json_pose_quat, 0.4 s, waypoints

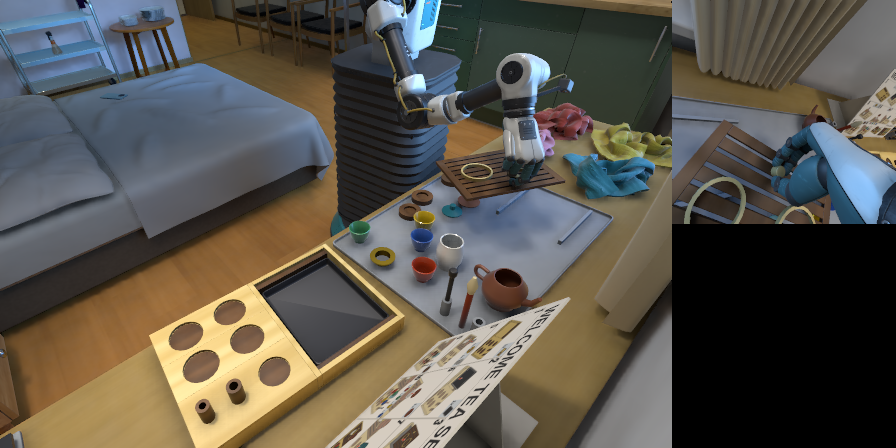R 558 -382 151, -13 12 -98, 72 -67 -18, 7, tips 14 31 124, 24 54 125, 5 51 124, -10 43 56, -22 42 51. Base. Camera 734 -1187 631, -52 57 -63, 76 65 -4
{"arm": {"position": [0.558, -0.382, 0.151], "rotation": [0.082, -0.912, -0.401, 0.035], "gripper": 0.007, "thumb": [0.014, 0.031, 0.124], "index": [0.024, 0.054, 0.125], "middle": [0.005, 0.051, 0.124], "ring": [-0.010, 0.043, 0.056], "little": [-0.022, 0.042, 0.051]}, "base": [0.000, 0.000, 0.000]}

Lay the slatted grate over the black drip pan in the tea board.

{"arm": {"position": [0.527, -0.410, 0.152], "rotation": [0.081, -0.792, -0.602, 0.058], "gripper": 0.000, "thumb": [0.017, 0.048, 0.119], "index": [0.022, 0.045, 0.121], "middle": [0.005, 0.046, 0.122], "little": [-0.021, 0.041, 0.051]}}
